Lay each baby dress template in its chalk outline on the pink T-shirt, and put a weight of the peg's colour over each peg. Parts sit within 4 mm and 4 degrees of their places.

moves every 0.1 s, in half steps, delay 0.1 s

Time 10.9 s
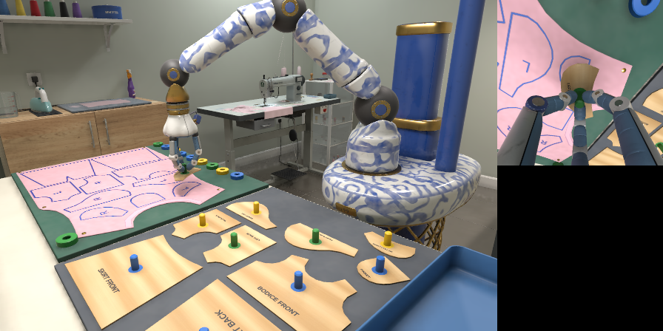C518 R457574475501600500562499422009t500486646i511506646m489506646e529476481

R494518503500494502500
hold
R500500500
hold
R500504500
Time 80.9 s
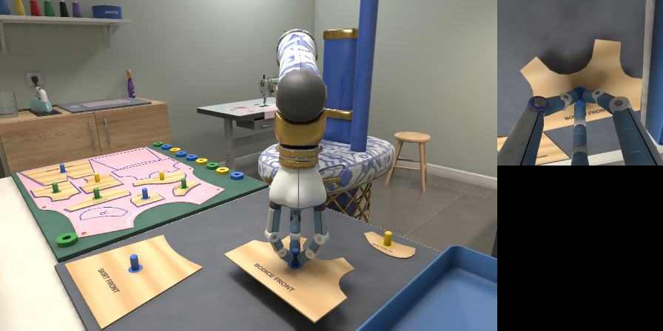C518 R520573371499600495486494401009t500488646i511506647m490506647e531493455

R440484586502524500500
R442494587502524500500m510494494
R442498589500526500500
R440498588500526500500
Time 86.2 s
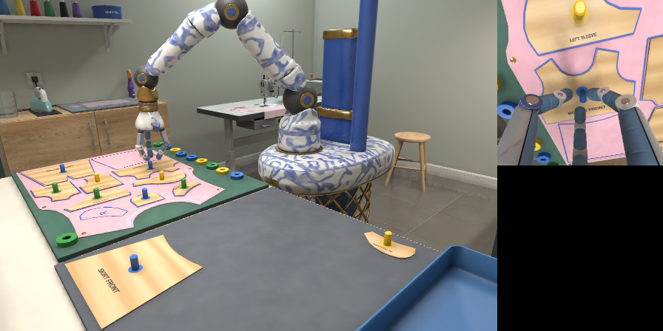C518 R426575516495600501400495498025t500479646i518510647m482511647e499467512

R583496433500464498500
R583498433500464498500
R583500433500462498500
R583500433500464498500
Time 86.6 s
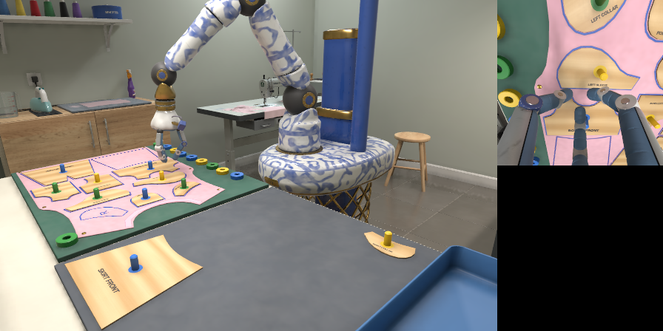C518 R444574501495600499404495472025t500479646i518510647m482511647e511460511

R583500433499464496500
R583500433499464496500
R581500433500462498500
R583500433500462498500
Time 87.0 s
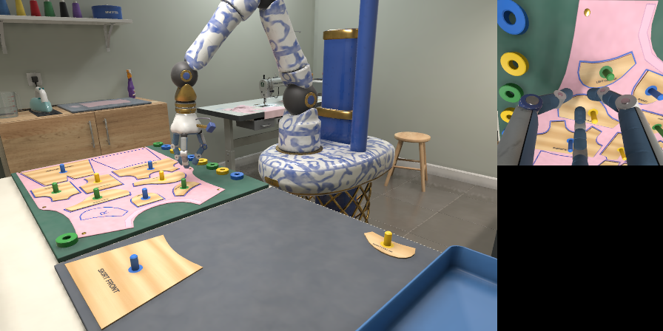C518 R462575486496600498416496446025t500479646i518510647m482511647e521456510

R583500433500464498500
R583500433500464498500
R581500435500464498500
R581498433500464498500
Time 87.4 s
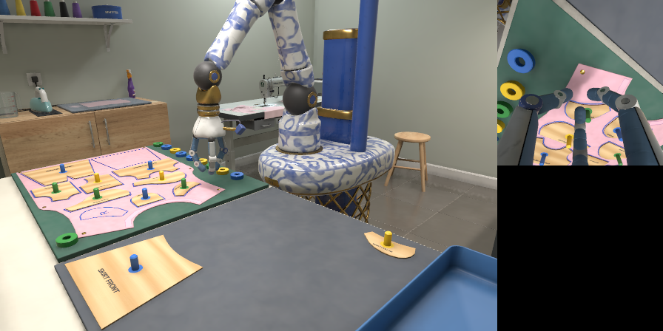C518 R480575471497600498434496425025t500479646i518510647m482511647e528454509

R581500433500464498500
R581500433500462498500
R581500433500464498500
R583500433500464498500
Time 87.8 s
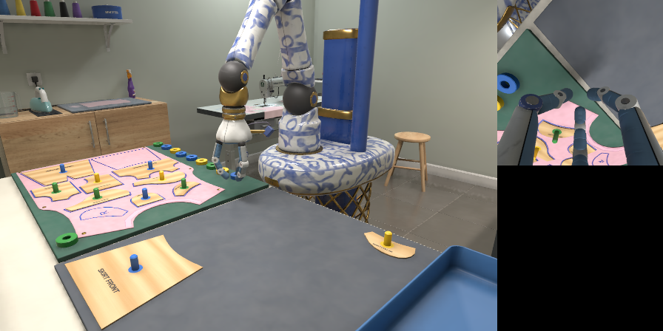C518 R498574456498600498458497409025t500479646i518510647m482511647e532454506

R583500433502462498500
R581500433500462498500
R581500433500464498500
R581500433500464498500
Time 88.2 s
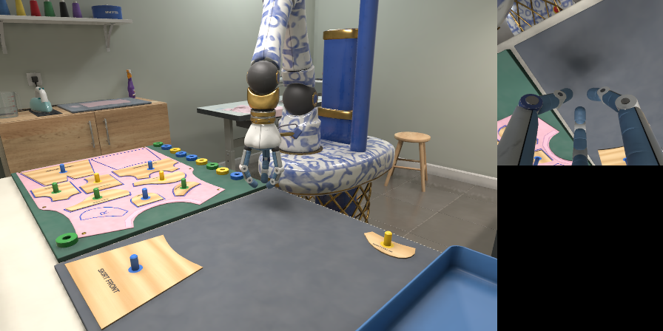C518 R516575441499600498485498401025t500479646i518510647m482511647e534456499

R581500431500464498500
R581500431500464500500
R583500433500462500500
R583500433500462498500
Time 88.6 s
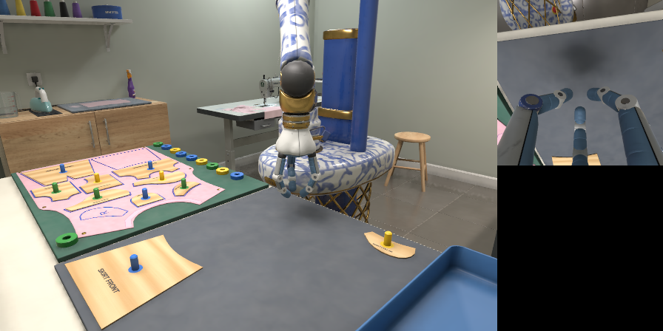C518 R535575426499600499512499401025t500479646i518510647m482511647e536460488

R583500433500464498500
R583500433500464500500
R583500433498464500500e529532447
R583500433498464500500
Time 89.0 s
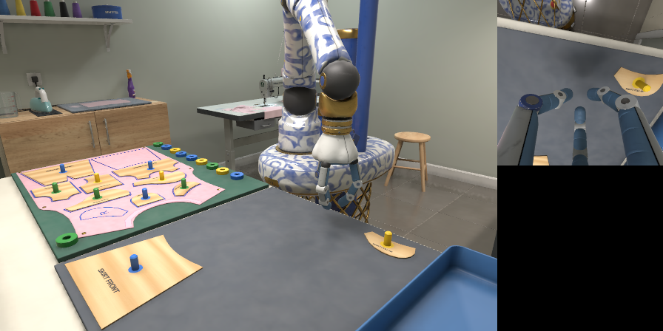C518 R553575412500600500539500408025t500479646i518510647m482511647e540467476

R578500438500466500500
R567504446500470500500
R550510458498476498500
R534514473498484498500
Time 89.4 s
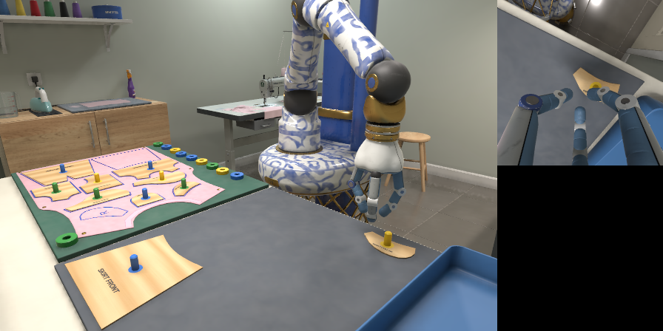C518 R569575399500600501560501420025t500479646i518510647m482511647e545476466

R518510485
hold
R500500502500500500500
hold
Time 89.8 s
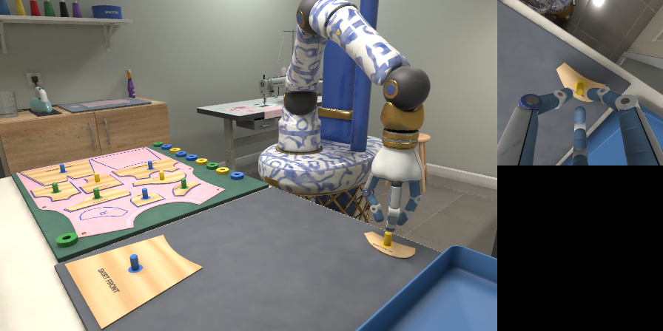C518 R572577396500600500564500423025t500479646i518510647m482511647e546478464

R500502500
R500518500
R500540500t500501500i499500500m502499500
R500542500t500505500i496498500m505497500
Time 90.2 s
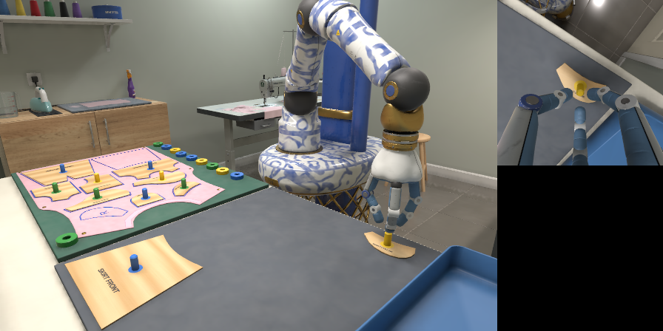C518 R572580396500600500564500423025t500479646i518510647m482511647e547480463

R498526500
R498510500t500505500i496497500m505497499
R498502500500502500500t500505500i495497500m505497499
Rt500505500m505497500
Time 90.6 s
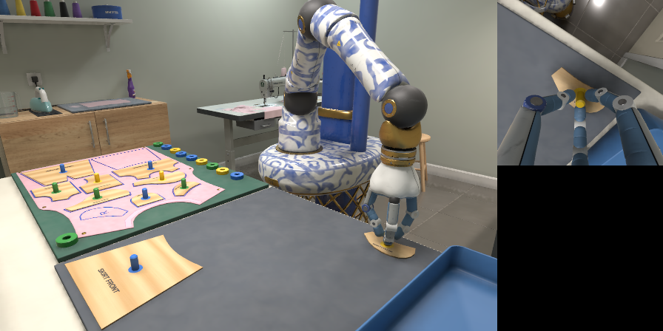C518 R572585396500600500564500423015t500485646i514508647m487508647e547481461

Rt500505500i495498500
Rt500502499i497498498m503499498
R500486500t500504497i492496495m507496495
R498466500t500507495i489494493m510494493
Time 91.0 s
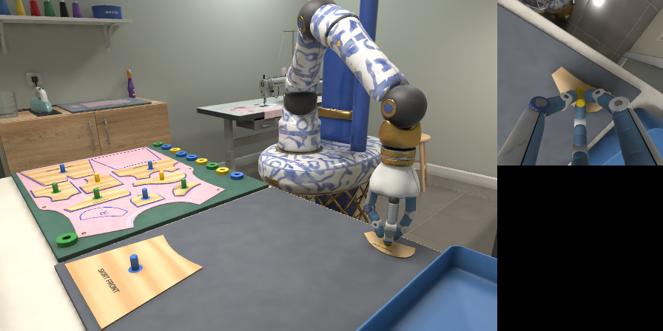C518 R572585396500600500564500423011t500487647i512507647m489507647e547481462

R482448505500506500500t500507496i490494494
R463440509500514500500i491495495m509495495
R436452518500524500500
R412474523500532500500m509496495
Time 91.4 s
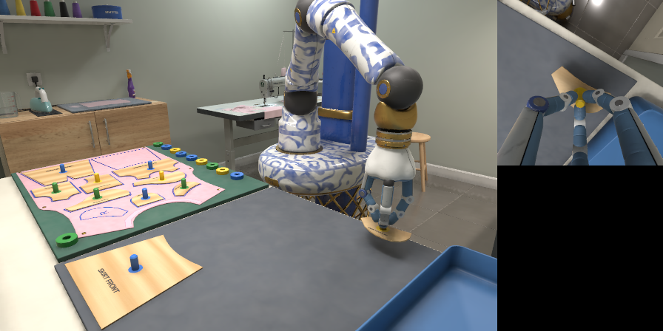C518 R566574397500600500558500418009t500487646i511506646m489506646e543474468

R401490527500538498500
R399496527500538500500
R399498527502538500500
R399500527502538500500
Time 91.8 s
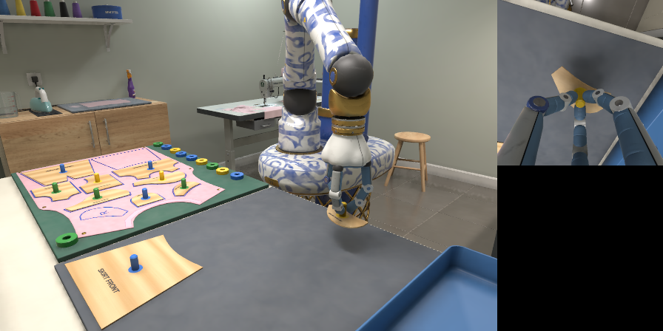C518 R545571403501600499533499406009t500487646i511506646m489506646e535469475

R399500527500538500500
R401498527500538502500
R401500527500538502500
R399500527500538500500
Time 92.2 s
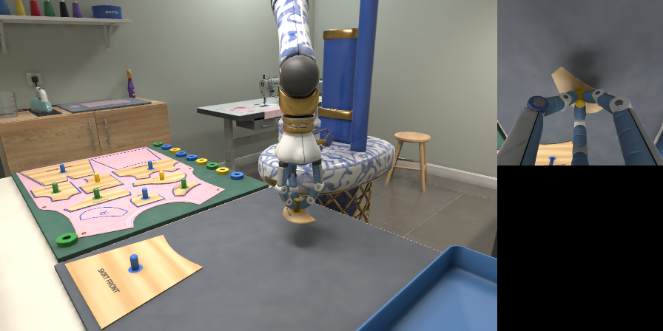C518 R523572409501600500505499400009t500487646i511506646m489506646e529467480

R399498527500538500500
R399498527500538502500
R401500527500536502500
R399500527500536500500
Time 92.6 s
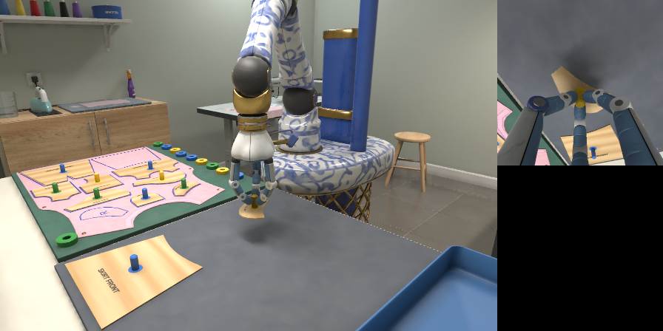C518 R501572415500600499476499403009t500487646i511506646m489506646e523467482

R399500527500538500500
R399500527500538502500
R401500525500538502500
R401498525500538500500
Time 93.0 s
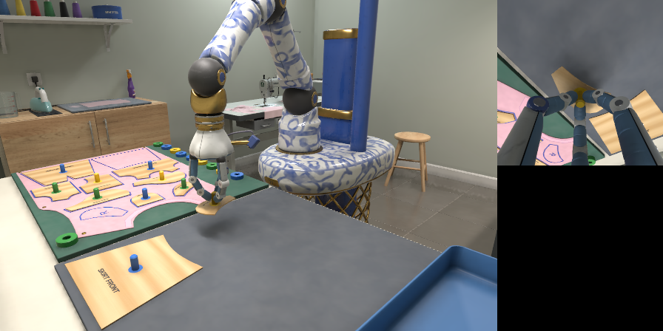C518 R479572421500600499450500414009t500487646i511506646m489506646e515470483

R401500527500538500500
R401500527500536502500
R401500527500536502500
R401500527500538502500
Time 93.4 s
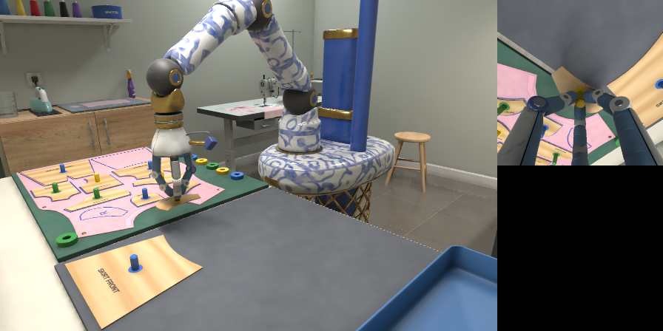C518 R457572427501600500427500431009t500487646i511506646m489506646e506476482

R399500525500538502500
R401500525500538502500
R401500525498538502500
R399498527498538502500
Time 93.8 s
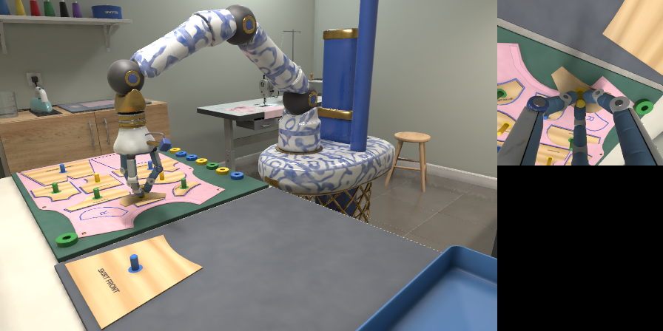C518 R435572433500600500411500455009t500487646i511506646m489506646e495486481

R406502524500534502500
R418508520500530502500
R443516512498522502500
R465524507498512502500
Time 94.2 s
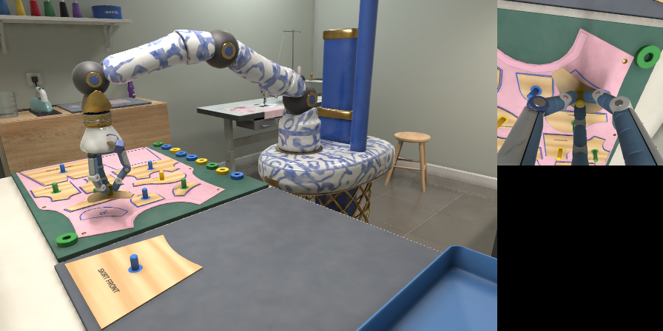C518 R416573439500600500402500479009t500487646i511506646m489506646e484501481

R482518505500506500500
R494508501500502500500
hold
hold
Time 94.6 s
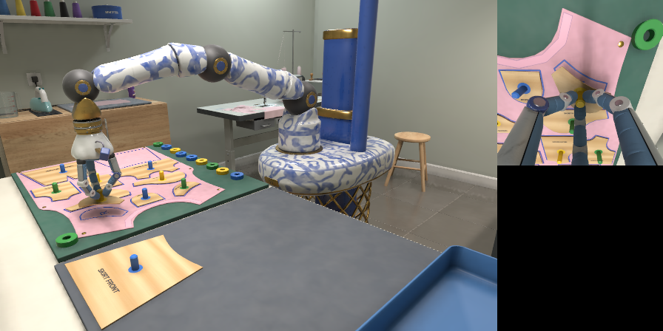C518 R412576439500600500401500483009t500487646i511506646m489506646e482504481

R502522498500496502500
R502544498500492500500t500505498i493495496m507497496
R502538500t500502499i498498499m502499499
R500520500t500499500i501500500m499500500
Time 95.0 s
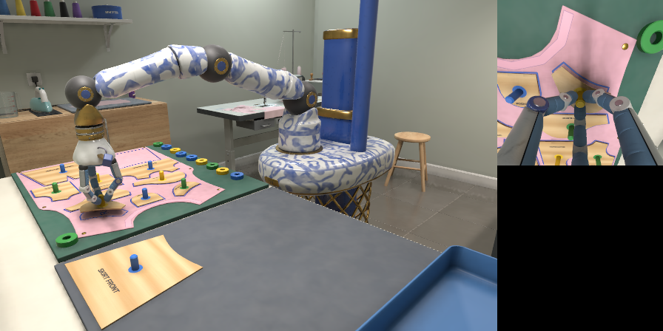C518 R413582439500600500402500479009t500487646i512506646m489506646e482506481

R502508500t500499500i501501500m499501500
Rt500498500i501501500m499501500
Rt500498500i502501500m498501500
Rt500494500i505503500m495503500
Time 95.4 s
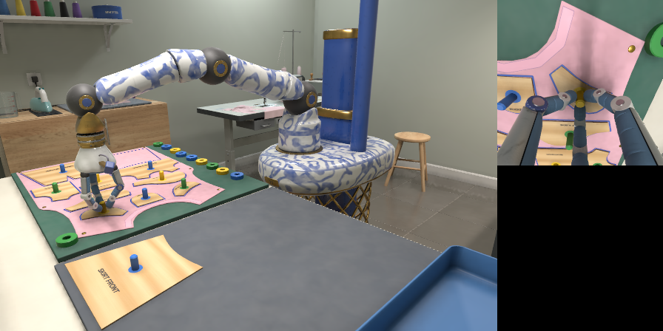C518 R413584439500600500402500479013t500485646i513507647m487507646e482506481

hold
R500498502
R500484500
R500466498t500499500m499501500
